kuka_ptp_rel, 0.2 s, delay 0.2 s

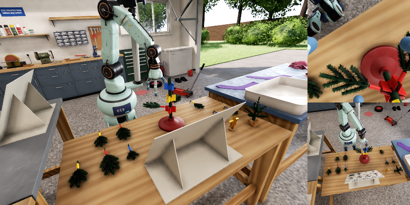R joints -39 3 129 -5 42 13, 238 216 203, -6 2 -100, 87 49 -4, 121, tips 0 -69 147, 60 34 147, -59 34 147. Torso joints 212. Base. Camera 1039 -180 537, -82 38 -43, 45 89 -8

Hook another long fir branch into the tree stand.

PTP_REL {A1 8.26, A2 -0.92, A3 1.35, A4 1.08, A5 -0.42, A6 5.14}
GRIP(121.5)
